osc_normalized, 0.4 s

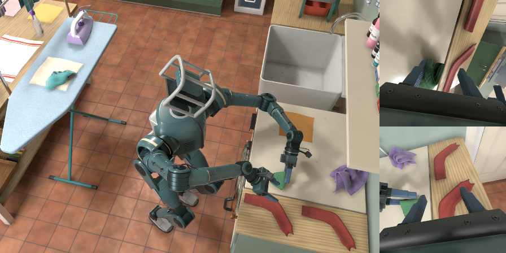R 567 -10 1004, 69 33 -64, 43 -91 0, 74. L 560 142 899, 30 -64 -71, 31 -64 71, 70. Base. Camera 739 -856 2458, -37 49 -79, 79 61 0

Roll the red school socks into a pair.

[0.000, 0.000, 0.000, 0.000, 0.000, 0.000, -0.34, -0.065, 0.211, 0.158, 0.000, 0.000, 0.000, -0.27, 0.000, 0.000, 0.000]
